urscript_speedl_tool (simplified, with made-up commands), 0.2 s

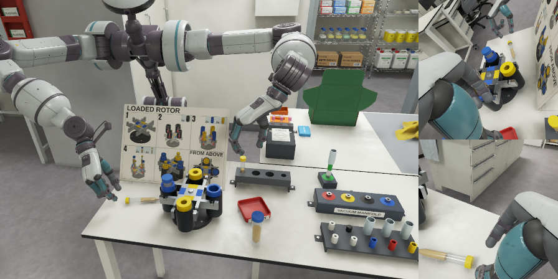R -346 643 777, 46 89 0, 2 -1 -100, 18, tips 22 31 153, 23 85 155, 9 54 93. L 115 473 787, 1 100 -1, 94 -1 33, 50, tips 22 -23 153, 30 -93 154, 5 -93 155. Base. Camera 698, -1 50 87, 100 3 0

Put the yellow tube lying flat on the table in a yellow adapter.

right: speedl(in_tool([-0.006, -0.001, 0.011, 0.08, 0.04, -0.19]), a=5)
right: rq_move(215)
right: set_thumb([0.000, 0.000, 0.000])
right: set_index([0.000, 0.000, 0.000])
right: set_middle([0.000, 0.000, 0.000])
left: speedl(in_tool([0.000, 0.000, 0.000, 0.00, 0.00, 0.00]), a=5)
left: rq_move(147)
left: set_thumb([0.000, 0.000, 0.000])
left: set_index([0.000, 0.000, 0.000])
left: set_middle([0.000, 0.000, 0.000])
set_base([0.000, 0.000, 0.00])
